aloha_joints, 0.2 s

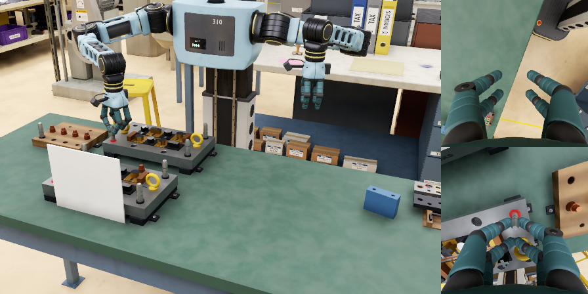R joints 75 46 -84 102 -102 88 -20, 474 -182 93, 1 -1 -100, -26 -96 1, 6, tips 18 -10 130, 19 12 131, -19 6 128, -19 -6 128. L joints 117 107 -101 128 -87 106 -140, 307 423 219, 0 1 -100, -95 -30 0, 38, tips 19 27 131, 19 -27 131, -19 -27 131, -19 28 131. Torso joints 743. Base. Camera 1655 651 717, -84 -33 -44, -37 93 1
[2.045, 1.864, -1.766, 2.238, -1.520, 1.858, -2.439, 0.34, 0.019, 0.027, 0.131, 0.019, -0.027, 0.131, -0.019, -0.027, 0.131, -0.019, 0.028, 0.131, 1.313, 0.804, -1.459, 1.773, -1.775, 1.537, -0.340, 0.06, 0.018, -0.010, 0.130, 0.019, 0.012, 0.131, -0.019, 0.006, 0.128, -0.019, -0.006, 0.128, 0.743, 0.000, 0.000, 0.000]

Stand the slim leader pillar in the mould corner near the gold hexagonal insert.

[2.046, 1.863, -1.766, 2.238, -1.520, 1.859, -2.439, 0.35, 0.019, 0.027, 0.131, 0.019, -0.028, 0.131, -0.019, -0.027, 0.131, -0.019, 0.027, 0.131, 1.314, 0.804, -1.458, 1.773, -1.771, 1.539, -0.342, 0.07, 0.018, -0.013, 0.130, 0.019, 0.014, 0.131, -0.019, 0.008, 0.128, -0.019, -0.008, 0.128, 0.743, 0.000, 0.000, 0.000]
